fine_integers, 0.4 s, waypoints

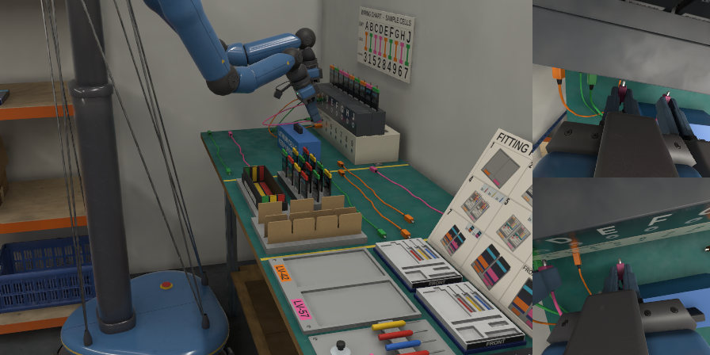R 618 4 98, 40 -5 -92, -14 -99 0, 12. L 650 103 131, 13 -2 -99, -14 -99 0, 12. Base. Camera -253 -1786 622, 34 87 -35, 93 -36 -1
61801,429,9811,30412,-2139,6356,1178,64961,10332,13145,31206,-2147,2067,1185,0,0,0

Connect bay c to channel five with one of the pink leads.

63059,310,6284,30394,-2245,6355,35,65273,10388,13157,31208,-2130,2063,0,67,1,-5
